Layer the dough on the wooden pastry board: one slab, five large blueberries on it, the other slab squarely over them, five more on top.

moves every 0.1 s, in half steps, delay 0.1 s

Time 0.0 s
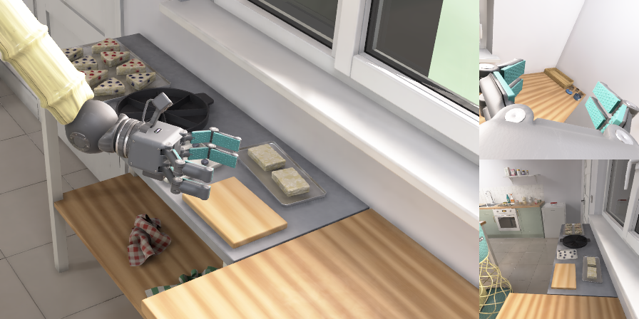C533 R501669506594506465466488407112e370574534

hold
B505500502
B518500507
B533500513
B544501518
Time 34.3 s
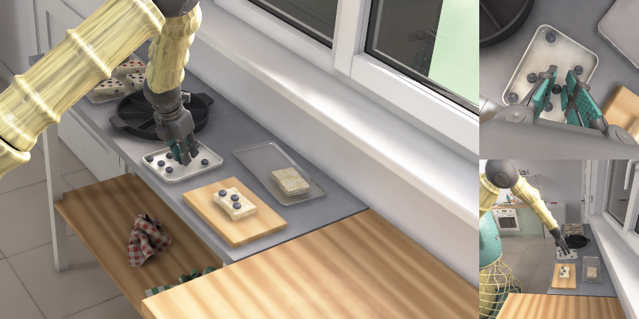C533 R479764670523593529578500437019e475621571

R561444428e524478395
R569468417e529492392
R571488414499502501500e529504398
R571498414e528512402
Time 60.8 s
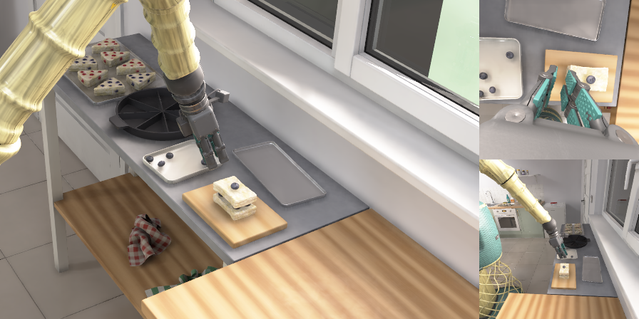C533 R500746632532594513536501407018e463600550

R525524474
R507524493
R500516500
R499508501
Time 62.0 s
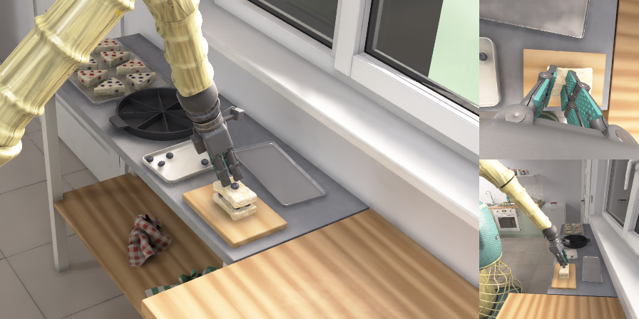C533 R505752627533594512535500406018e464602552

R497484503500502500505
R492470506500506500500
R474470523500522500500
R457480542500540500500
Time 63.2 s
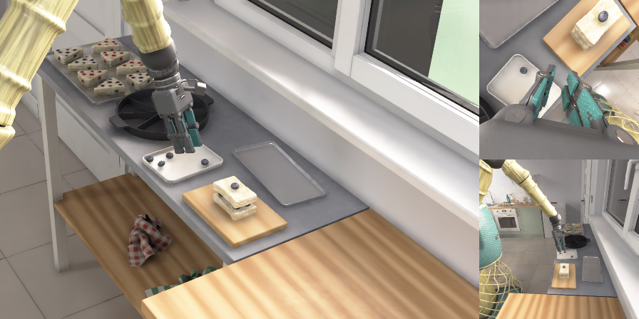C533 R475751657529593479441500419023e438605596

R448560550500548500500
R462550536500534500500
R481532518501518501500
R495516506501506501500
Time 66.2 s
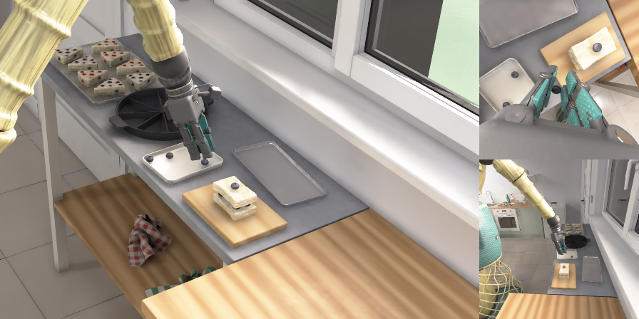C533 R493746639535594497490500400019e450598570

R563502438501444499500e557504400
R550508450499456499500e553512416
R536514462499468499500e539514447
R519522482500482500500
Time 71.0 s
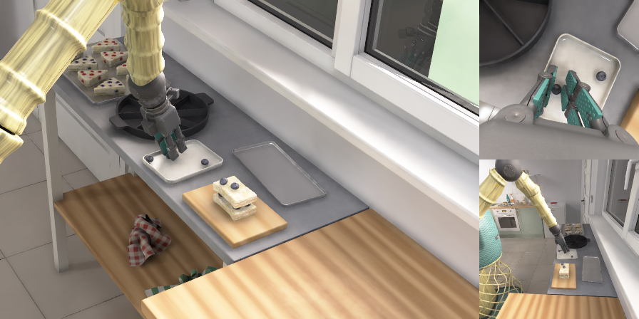C533 R470768680526593527571500430019e453616596

hold
hold
R499496499
R500484497
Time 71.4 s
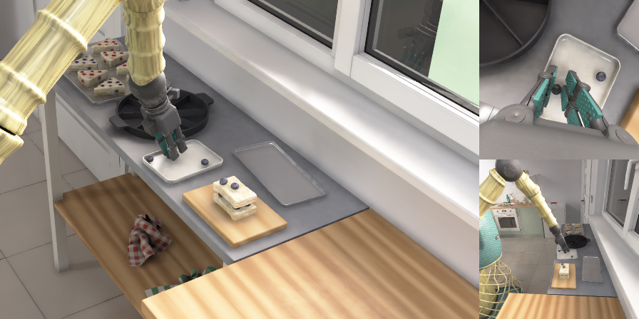C533 R471768679526593527571500430019e454616596

R508464491
R531438466e532470422
R553418437e547462384
R569418417e552466364
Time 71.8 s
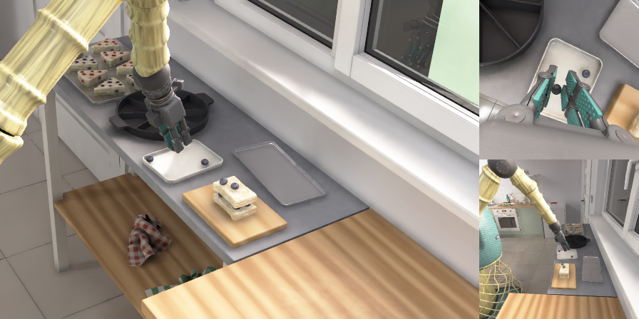C533 R479753670526593527571500430019e459610581

R577430408
R579460405
R579484405497500500500
R582496405e546514394
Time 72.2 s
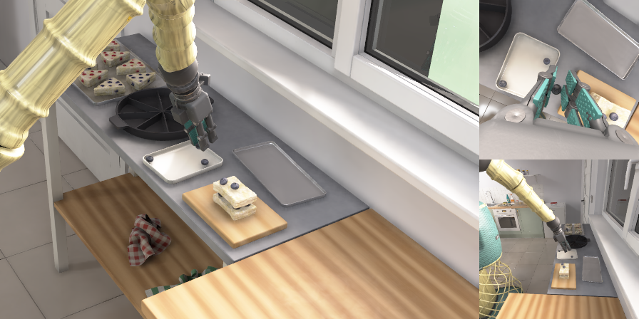C533 R496746649525593527572500430019e469607553

R580500408
R567506418
R549514439
R526520467
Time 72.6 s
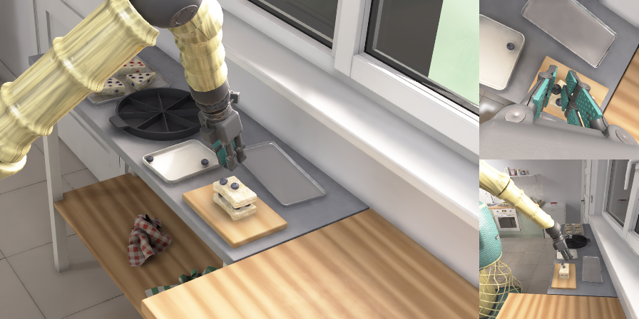C533 R509747634525593527572501430019e477611535

R511524488
R501520499
R499510501e506508505
Re505508497
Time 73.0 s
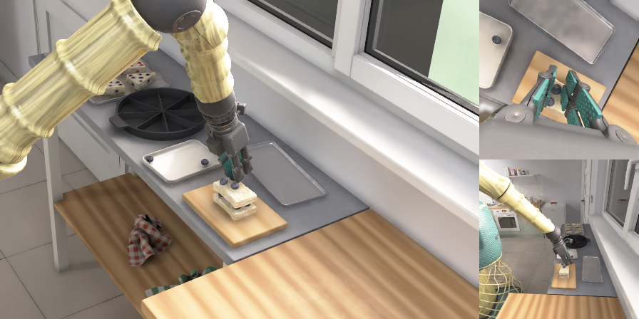C533 R510751632526593526572500430019e478612536

hold
R499500501
hold
hold
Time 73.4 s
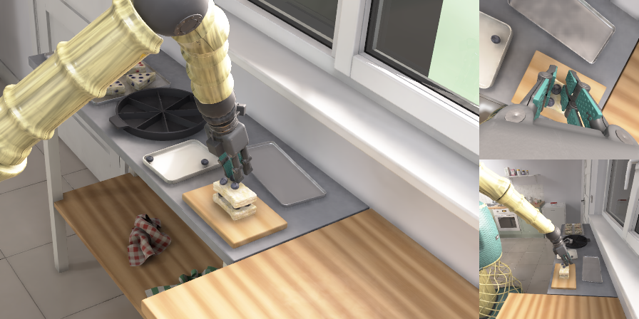C533 R510752632526593526572500430019e478613535

hold
R500500500499500501506
hold
R500500500500500500500
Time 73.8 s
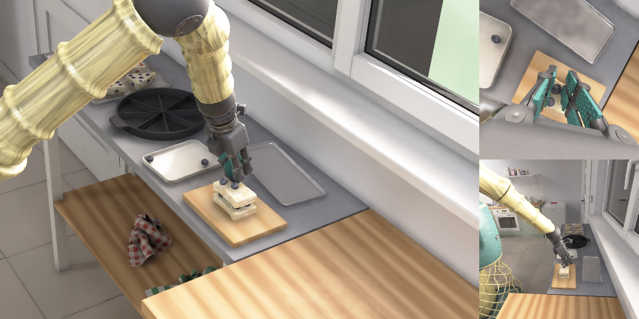C533 R510752632525593526572500430025e479613535

hold
R499490501
R497474503
R490468520500492500500
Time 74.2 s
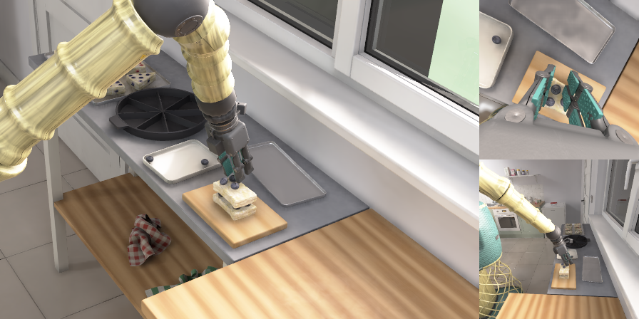C533 R510749633525593526572500430025e478612534

R476474551501478499500
R462492584501466499500
R454510606500456500500
R447530616501452501500
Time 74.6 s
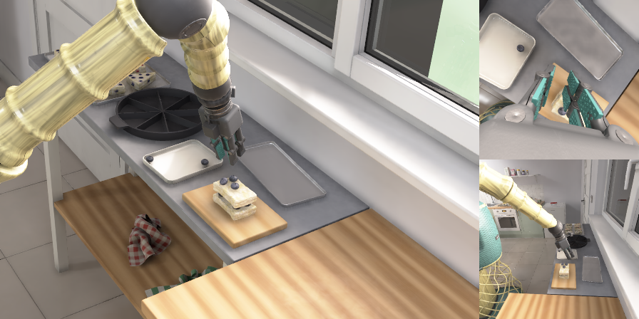C533 R502747649519593531586499449025e481617540

R447552616504452501500
R452562605504456498500
R462560584503464500500e532570563
R473544554503476500500e526556540
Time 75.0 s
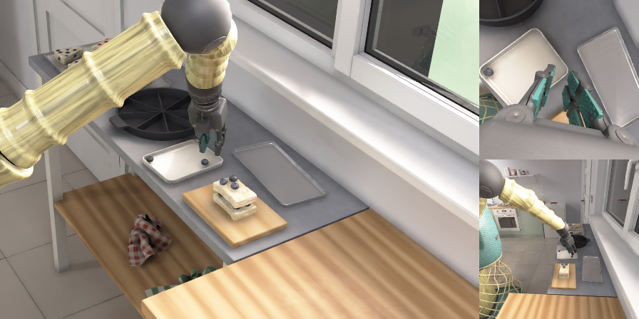C533 R493759671508593536598500479025e489632556

R489526522e512528519
R496512504e503510508
R499502501e501504499
Re501500499
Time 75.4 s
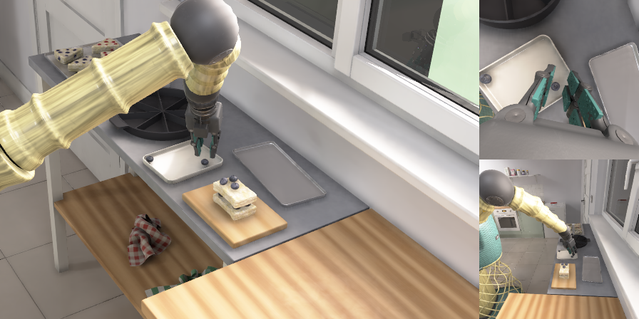C533 R491763674506593537599500484025e490635559

hold
hold
R499508501
R497514503
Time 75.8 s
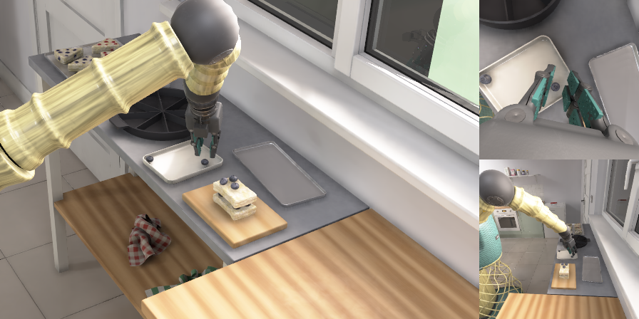C533 R491763675506593537599500484025e490636560

R499522501500498500500
R499524501
R500518500
R500508500500500500493
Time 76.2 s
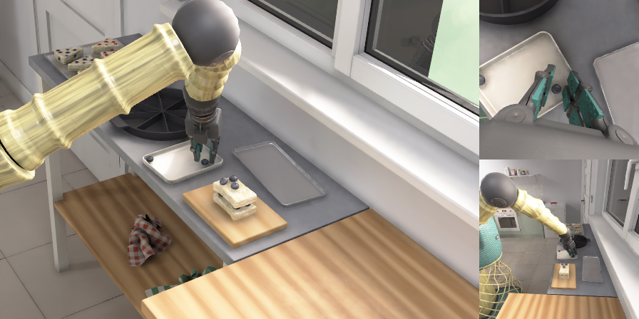C533 R491768675506593537599500484025e491638562

hold
R500500500
hold
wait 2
R500496500
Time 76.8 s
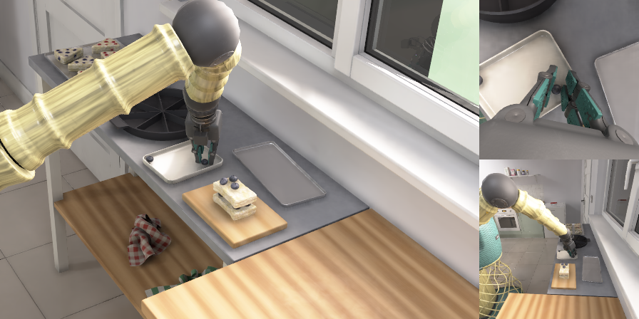C533 R491768675506593537599500484019e491638562

R500484497500502500500
R503464487500504500500
R516436458500510500500
R527418425499520501500
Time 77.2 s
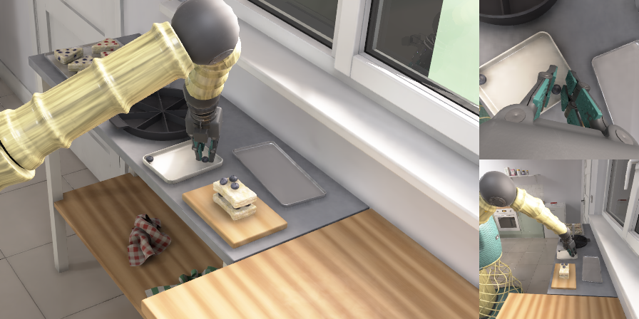C533 R492763673507593537598500482019e490633556

R537418399499526501500
R540432386497528500500
R543460383497530500500e480460396
R544482381496532502500
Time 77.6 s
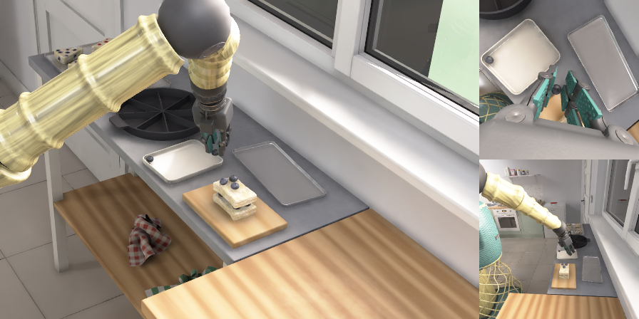C533 R500747650514593535593500463019e486621532

R543496380496532502500
R541500384497530500500
R535508400497526500500e485490436
R527514422496520502500e492498455
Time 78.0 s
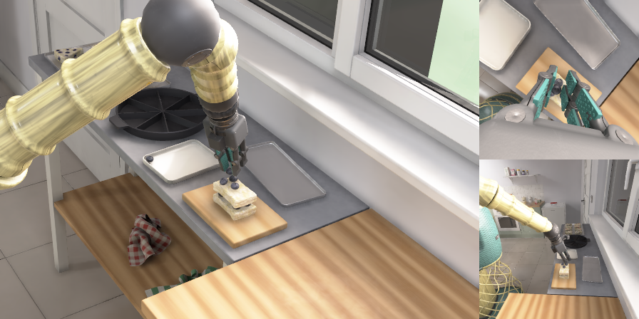C533 R509746625520593530582501443019e482617514

R517524454496512502500e498500487
R506528484e503500511
R499522499499502499500e504502517
R499510501
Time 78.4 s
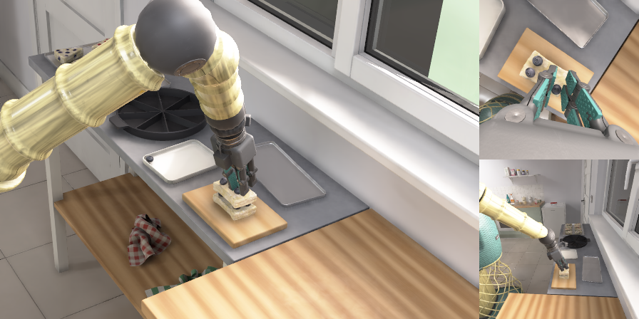C533 R512751617521594528578501437019e482617513

R499502499
hold
hold
hold
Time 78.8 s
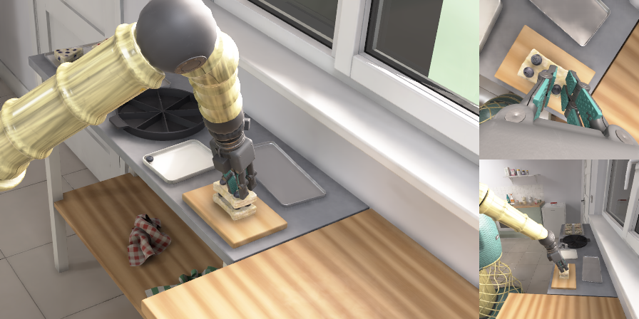C533 R512752616522594527577501437019e482617514

R499500501500500500506
hold
hold
hold
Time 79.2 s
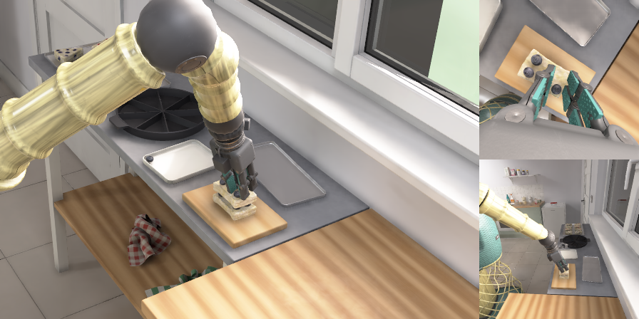C533 R512752617522594527577501437025e482617514

R500490500
R499478501
R488472513497500500500
R467474535495500503500
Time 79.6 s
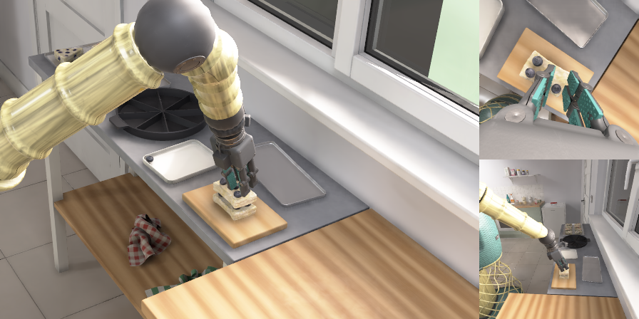C533 R512748618522594527577500437025e481616513

R447484560493500505500
R431494578492500506500e495488584
R422500588491500508500
R419502588491500508500
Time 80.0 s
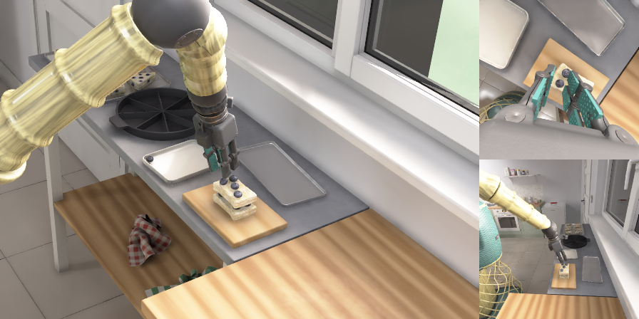C533 R498746633518596521577500437025e479612531

R419500588492500509500
R419500588492500509500
R422512588492498509500e491516597
R420530590492498509500e493526607
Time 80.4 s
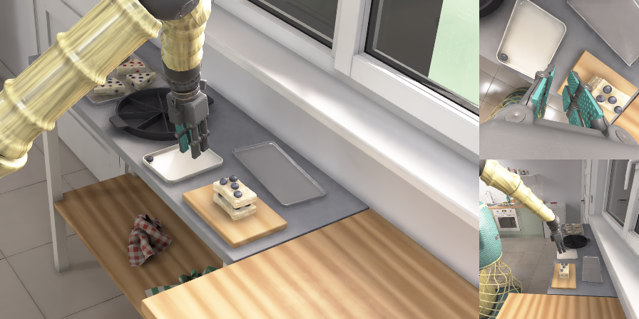C533 R480747652512598514577500437025e475613554

R420546587492500509500e490534614
R420558587491500508500e487542617
R431560575493500507500
R448554558495500506500
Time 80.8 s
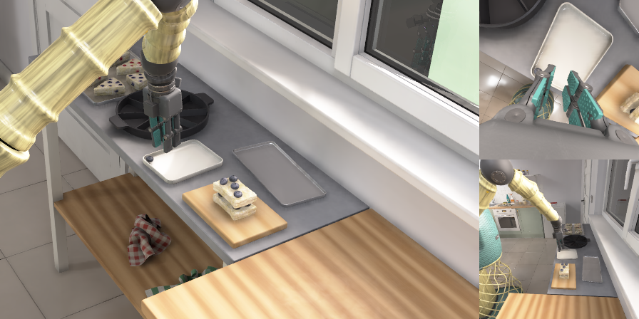C533 R463759671506600506577499437025e472622579

R469538534
R487520512
R497508500501500501500
R501502499
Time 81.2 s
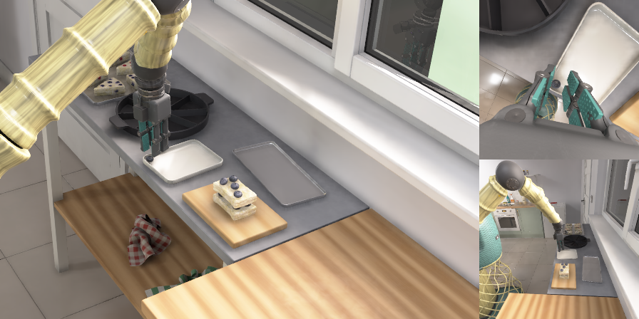C533 R459764675505600505578500437025e471626586

hold
hold
hold
R501506499
